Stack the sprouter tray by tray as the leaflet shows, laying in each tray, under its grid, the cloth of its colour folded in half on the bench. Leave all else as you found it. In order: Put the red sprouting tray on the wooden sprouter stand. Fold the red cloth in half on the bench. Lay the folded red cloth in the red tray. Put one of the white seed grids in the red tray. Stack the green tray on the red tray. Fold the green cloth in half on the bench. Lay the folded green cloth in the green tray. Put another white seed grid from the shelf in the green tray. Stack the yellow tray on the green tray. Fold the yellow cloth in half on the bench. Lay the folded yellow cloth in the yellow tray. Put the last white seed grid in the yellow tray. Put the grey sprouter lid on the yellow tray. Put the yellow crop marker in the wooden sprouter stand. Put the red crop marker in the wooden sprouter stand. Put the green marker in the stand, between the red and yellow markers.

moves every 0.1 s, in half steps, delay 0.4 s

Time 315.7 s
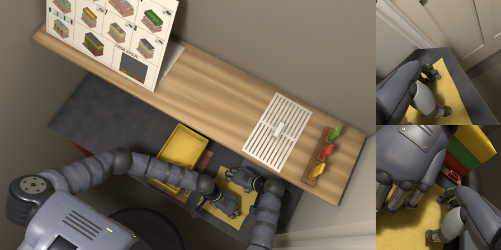C570 R559845314499600501417499556068t515504624i521586625m505590625r488582622l472591609e556785231 L544845289502600499413502550066t514499624i521420625m504417625r488432621l472435609e449780322

R499510498m499497500r500497500 Li500505500m501500500r500505500l501505500
Rt500512499i500492499m500497500 Lt501495501i500501500m500501500r499493500l499495501
R500510500t501512499i500493499m500497500r500497500 Lt501490501i500504500m500502500r500485500l500481500
Rm500497500 L495510503t501485500i500506499m500503499
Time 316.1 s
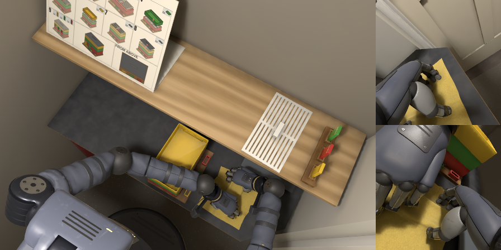C570 R559845314500600501417499556059t515509624i521582625m505585625r488580622l472591609e556785231 L544845289502600499413502550064t514499624i521421626m504419625r488438622l472441609e449780322

Rt501512499i500495500m500497500r500497500 Lt501484500i500507499m500504499r500492500l501487499
Rt501512499i500497500m500496500r500497500 Li500508499r500498500
R498508501i500497500m500495500r500497500 Lt501486499i500508499m500504500r500502500l500502500
Rt500511499i500496500m500495500r500497500 Lt501486499i500507499m500505500
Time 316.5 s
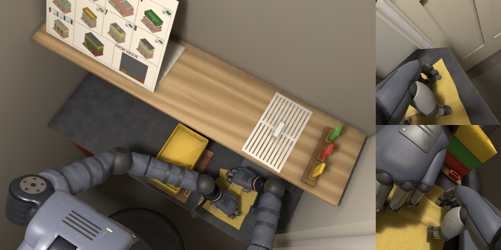C570 R560845314500600500417500556051t515513624i521575625m504583625r488577622l472591609e556785231 L544845289502600499413502550063t514497624i521421626m504418625r488430622l472432610e449780322

R500510500t500510499i500496500m500495500r500497500 L501508502i500507499r500503500l500503500
Rt500510499r500497500 Lt501488499i500507499m500505500r500503500l500503500
Rt500511499i500497500m500496500 Lt501489499i500506500m500505500r500504500l500504500
Ri500497499r500498500 L498508501t501491499i500505500m500505500r500504500l500504500
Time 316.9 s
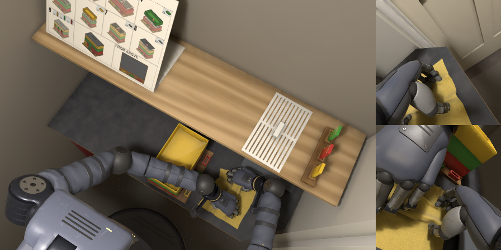C570 R559845314500600500417500555043t516518624i521572625m504580625r488574622l472591609e556785231 L543845289501600500413501549052t514490624i521426625m504422625r488428621l472425609e448780322

Rt500511498i500496499m500496499r500498500 Lt501492499i500505500m500504500r500504500l500504500
Rt500511498r500497500 Lt501492499i500504500m500504500r500504500l500504500
R497508502t500511498m500497500 Lt500492500i500504500m500505500r500504500l500504500
Rm500498500 Lt500494500i500504500m500505500l500504500
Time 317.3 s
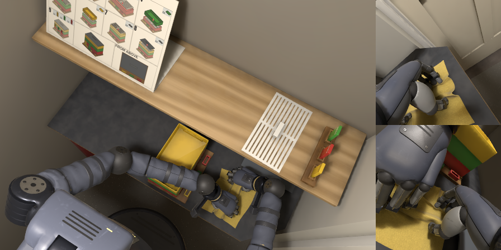C570 R560845314500600500417500556038t516519624i521569625m504576625r488571622l472591609e556785231 L543845289501600500413501549036t515481624i521433624m504428624r488432621l472430609e449779322

Ri500499500 Lt500495500i500505500m500505500r500503500l500504500
Rt500510498i500498500r500499500 Lt500494499i500505499m500506500r500504500l500504500
R496508500m500499500 Lt500494499i500506499r500504500l500504500
Rt500509499m500498500r500499500 L497510502t500495499i500506499m501506499r500504501l500504500
